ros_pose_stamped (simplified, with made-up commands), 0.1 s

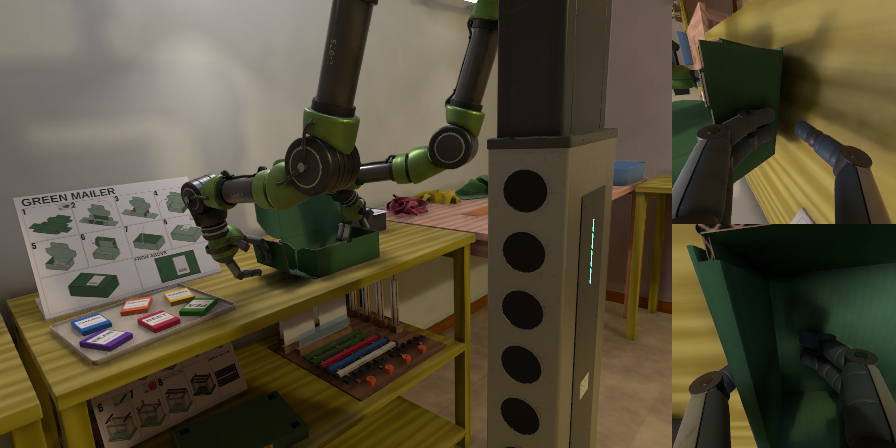R 491 -172 20, 0 -5 -100, 6 100 -5, 34, tips 0 -26 145, 12 25 146, -12 25 146. L 516 157 55, -3 -77 -64, 4 64 -77, 22, tips 0 20 145, 12 -19 146, -12 -19 146. Base. Camera -368 765 373, 69 -69 -21, -72 -70 -7
right_pose: {position: {x: 0.4907, y: -0.1723, z: 0.0203}, orientation: {x: 0.032, y: 0.999, z: -0.023, w: 0.001}}
right_gripper: {position: 0.0339}
right_thumb: {thumb_x: 0.0000, thumb_y: -0.0262, thumb_z: 0.1453}
right_index: {index_x: 0.0115, index_y: 0.0247, index_z: 0.1462}
right_middle: {middle_x: -0.0115, middle_y: 0.0248, middle_z: 0.1463}
left_pose: {position: {x: 0.5156, y: 0.1572, z: 0.0552}, orientation: {x: -0.024, y: -0.906, z: 0.423, w: 0.004}}
left_gripper: {position: 0.0215}
left_thumb: {thumb_x: 0.0000, thumb_y: 0.0199, thumb_z: 0.1452}
left_index: {index_x: 0.0115, index_y: -0.0186, index_z: 0.1461}
left_middle: {middle_x: -0.0115, middle_y: -0.0188, middle_z: 0.1462}
base: {forward: 0.0000, left: 0.0000, turn_left: 0.000}

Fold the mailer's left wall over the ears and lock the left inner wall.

right_pose: {position: {x: 0.4898, y: -0.1708, z: 0.0129}, orientation: {x: 0.032, y: 0.999, z: -0.027, w: 0.001}}
right_gripper: {position: 0.0381}
right_thumb: {thumb_x: 0.0000, thumb_y: -0.0212, thumb_z: 0.1447}
right_index: {index_x: 0.0115, index_y: 0.0345, index_z: 0.1492}
right_middle: {middle_x: -0.0115, middle_y: 0.0338, middle_z: 0.1493}
left_pose: {position: {x: 0.5142, y: 0.1284, z: 0.0784}, orientation: {x: -0.023, y: -0.882, z: 0.470, w: 0.007}}
left_gripper: {position: 0.0309}
left_thumb: {thumb_x: 0.0000, thumb_y: 0.0246, thumb_z: 0.1452}
left_index: {index_x: 0.0115, index_y: -0.0280, index_z: 0.1461}
left_middle: {middle_x: -0.0115, middle_y: -0.0234, middle_z: 0.1462}
